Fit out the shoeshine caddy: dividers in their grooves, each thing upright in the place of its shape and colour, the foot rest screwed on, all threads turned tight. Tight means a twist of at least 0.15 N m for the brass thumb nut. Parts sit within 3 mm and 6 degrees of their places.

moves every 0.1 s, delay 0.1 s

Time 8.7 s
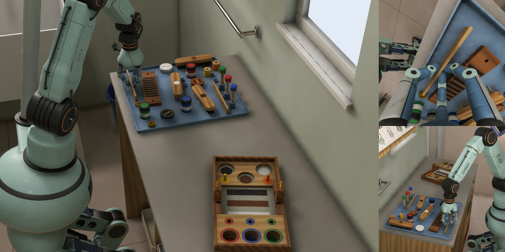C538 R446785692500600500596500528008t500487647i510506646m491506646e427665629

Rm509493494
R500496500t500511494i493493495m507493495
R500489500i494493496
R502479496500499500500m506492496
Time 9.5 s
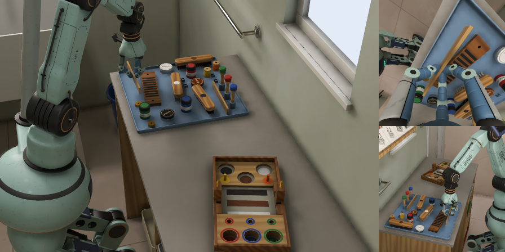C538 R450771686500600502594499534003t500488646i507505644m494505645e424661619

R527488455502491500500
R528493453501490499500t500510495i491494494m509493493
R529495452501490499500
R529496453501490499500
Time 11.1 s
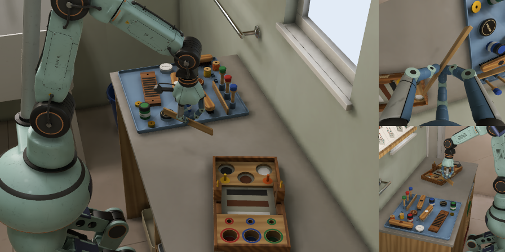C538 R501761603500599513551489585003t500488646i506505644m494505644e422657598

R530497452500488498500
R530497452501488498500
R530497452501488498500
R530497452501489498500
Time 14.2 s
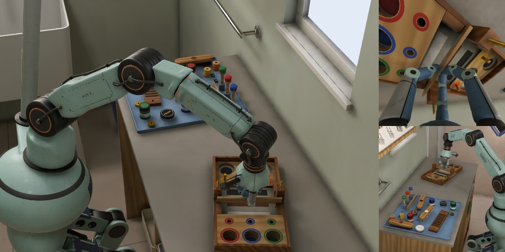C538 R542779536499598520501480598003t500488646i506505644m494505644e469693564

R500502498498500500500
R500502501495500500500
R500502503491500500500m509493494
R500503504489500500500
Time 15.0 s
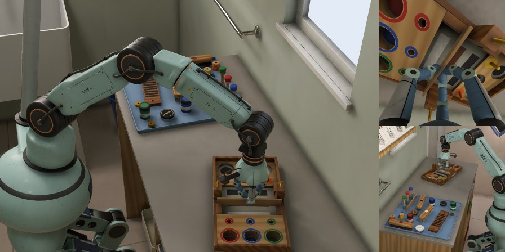C538 R542781537500600500500500600003t500488646i506505644m494505644e467688571

R500505501495500501500
R500505500
R500505500
R500505500
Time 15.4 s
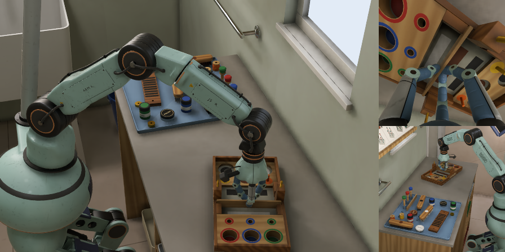C538 R542783538499600492501508600003t500488646i506505644m494505644e468688574

R500505500
hold
hold
hold
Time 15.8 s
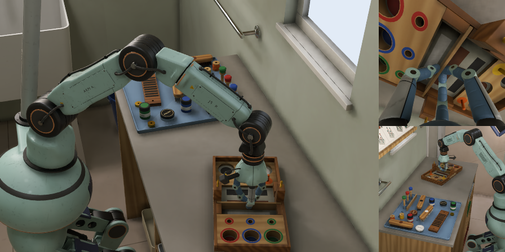C538 R542785538499600491501509600003t500488646i506505644m494505644e468688574

Rt500505497i496497497m504496497
Rt500501500i499500500m501500500
Rt500498500i502501500m498501500
Rt500496500i504502500m496502500
Rt500491500i508504501m491504501
Ri510504501m490504501
Rt500495500i508503501m492503501
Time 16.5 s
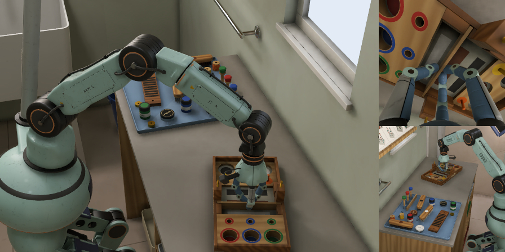C538 R542785538499600492501508600012t500483646i510508644m490507645e468688574

Ri505502501m495502501
R500495500i503501501m497501501
R500486500
R499475505500497500500
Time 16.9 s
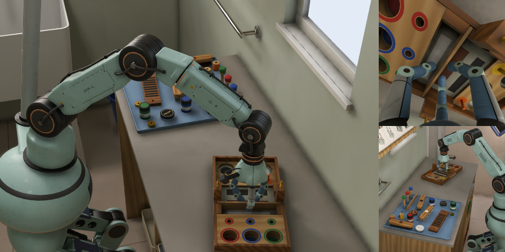C538 R542784538499600492501508600027t500478646i518511646m482511646e468688574

R498465514501491500500
R497464526501487501500
R496471538501485501500
R495480545501484501500
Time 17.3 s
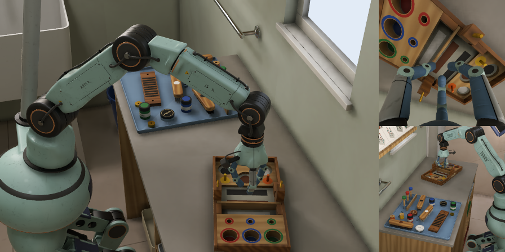C538 R541771544500600492489508599028t500478646i519511646m481511646e463682578

R495486548501482502500
R495491548501482502500
R495495546501482501500
R495497544502482501500
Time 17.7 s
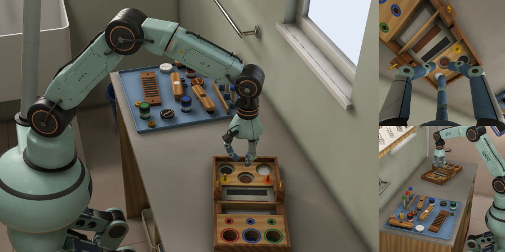C538 R539764564500600493463507593028t500478646i519511646m481511646e458675587

R496497543502482501500
R496498542501482501500
R495498541501482501500
R495497541501482501500
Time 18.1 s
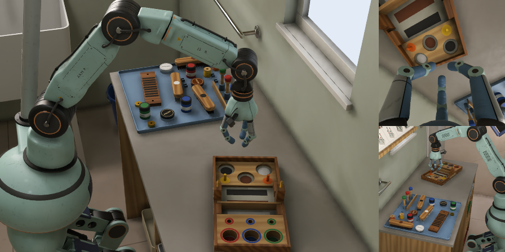C538 R537763584500600494439505579028t500478646i519511646m481511646e454672594

R496497541501482501500
R496498540502482501500
R496498540502482501500
R496498540501482501500
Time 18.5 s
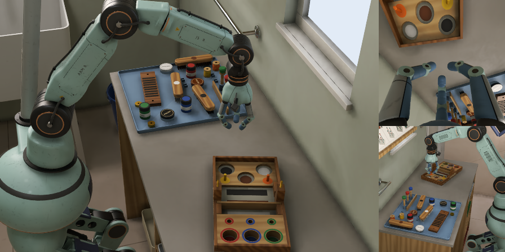C538 R535761602500600495420503560028t500478646i519511646m481511646e452671600

R496498540501482501500
R495498541501482501500
R495498541501482501500
R496497542501482500500
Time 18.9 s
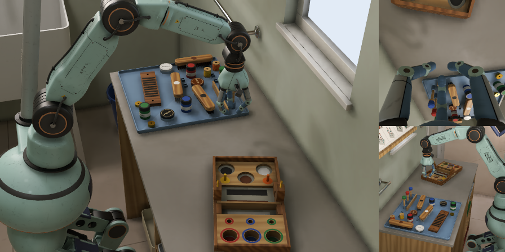C538 R533760620500600496406501535028t500478646i519511646m481511646e451671605

R496497543502482500500
R495497546502482501500
R495498548501482501500
R495499550501482500500
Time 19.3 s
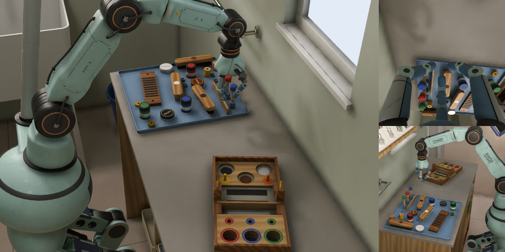C538 R531759639500600498400500508028t500478646i519511646m481511646e452673611

R495500551502483500500
R495505547502485500500
R496512539501488500500
R497516527501491500500
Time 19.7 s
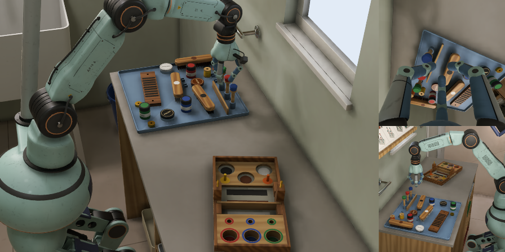C538 R528760661500600499402500483028t500478646i519511646m481511646e454677620

R499515513501495500500
R500510503501498500500
R500505500
hold
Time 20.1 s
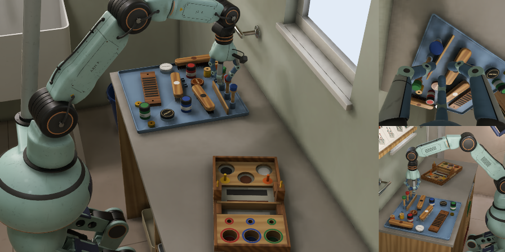C538 R528766668500600499404500474028t500478646i519511646m481511646e456681624

hold
hold
hold
R500507499
R500515498500500499500
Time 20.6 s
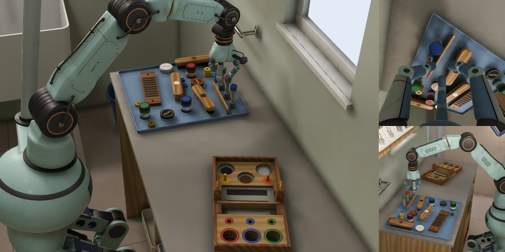C538 R528766668500600500404500474028t500478646i519511646m481511646e456681624

R500519498
R500520498
R500522499
R500522500
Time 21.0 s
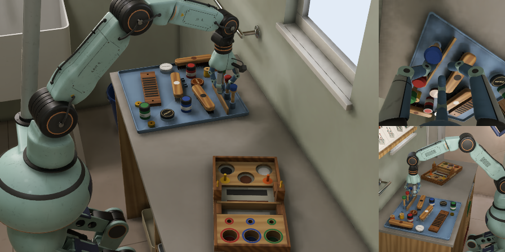C538 R528775668501600500404501474028t500478646i519511646m481511646e457682624

R500520500
R500517500
R500514500
R500510500
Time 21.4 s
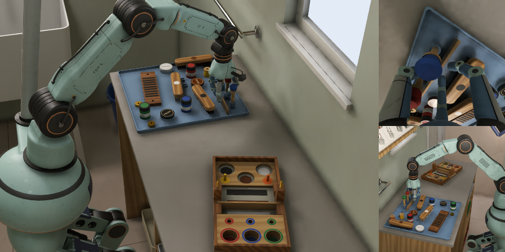C538 R528783668501600500404501474028t500478646i519511646m481511646e459684625

hold
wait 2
R500500500
Rt500505500i496497500m505497500
Rt500511500i491494500m510494500
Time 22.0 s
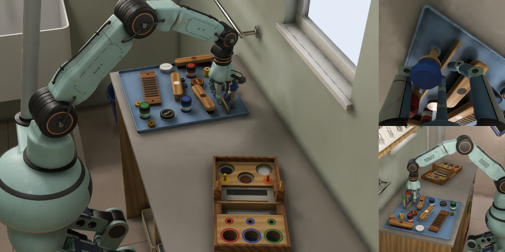C538 R528785668501600500404501474028t500478646i519511646m481511646e460685626

Rt500509500i492496500m507496500
Rt500503499i495497498m505497498
Rt500507497i491495495m509495495
Rt500510495i487492492m513492492
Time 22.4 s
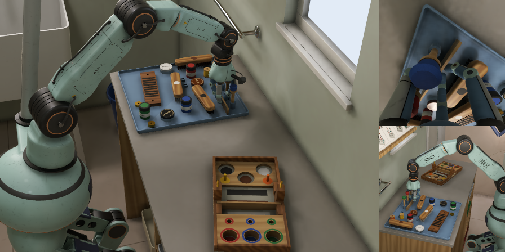C538 R528785668501600500404501474011t500486647i511507646m489507646e460685626

R500499500i490494494m511493494
R500492500t500510495i493494496m507494496
R500484500m506494496
R500472500i494494496
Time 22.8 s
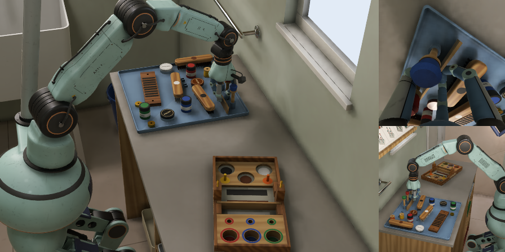C538 R528784668501600500404501474003t500488646i506505644m494505644e460685625

R500461500m506493496
R500453498499503500500
R501451492498507500500
R502458478497512500500i495493497
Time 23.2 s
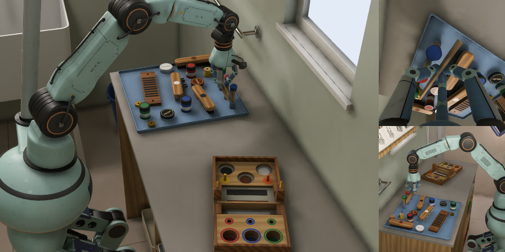C538 R528767667501600499403501475003t500488646i506505644m494505644e456680623

R503468464496516500500
R503480457496518500500
R503491455496518500500i492494494m508494494
R503497455496518499500
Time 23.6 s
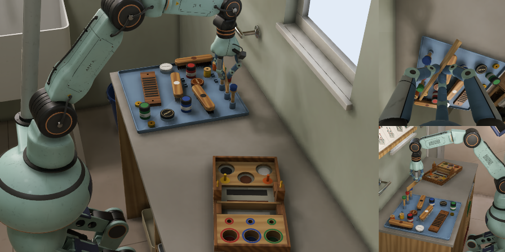C538 R529753653501600494400501497003t500487646i507505644m494505644e452674617

R503501457496518499500
R502503459496518499500
R503504460496519498500
R503504461496518498500
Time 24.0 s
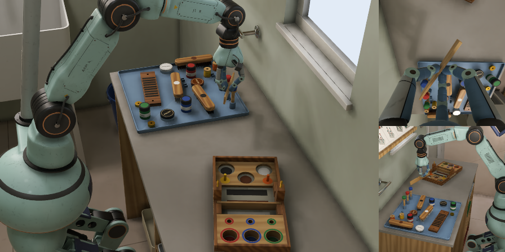C538 R530753634500599489403503525003t500488646i506505644m494505644e450671611

R502505463496518498500
R502505463496518497500
R503505463496518497500
R503504463497518497500
